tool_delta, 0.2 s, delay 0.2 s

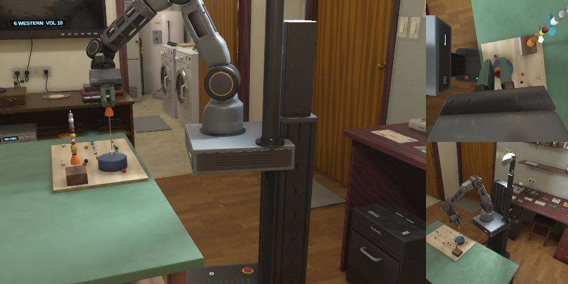R -329 281 1359, 22 75 -63, -94 0 -34, 14. Base. Camera 516, 0 29 96, 100 0 0

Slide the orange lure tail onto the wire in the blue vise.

R459500546500500500496
